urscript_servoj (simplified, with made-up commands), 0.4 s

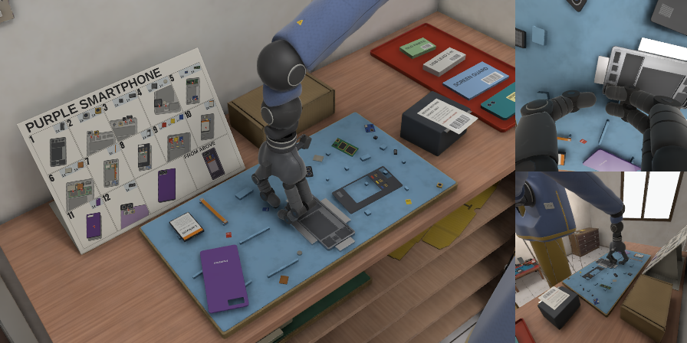R joints 98 18 -117 106 -61 1 -4, 681 27 26, 0 7 -100, -100 -2 0, 14, tips 0 -19 159, 15 15 157, -15 18 160. Torso joints 704. Camera -46 645 1034, 58 -45 -68, -67 -74 -8
servoj([1.7108, 0.3138, -2.0402, 1.8540, -1.0586, 0.0100, -0.0782])
rq_move(232)
set_thumb([0.000, -0.019, 0.159])
set_index([0.015, 0.015, 0.157])
set_middle([-0.015, 0.018, 0.160])
set_torso([0.704])

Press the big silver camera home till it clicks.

servoj([1.6963, 0.3129, -2.0490, 1.8434, -1.0450, -0.0023, -0.0883])
rq_move(229)
set_index([0.015, 0.019, 0.162])
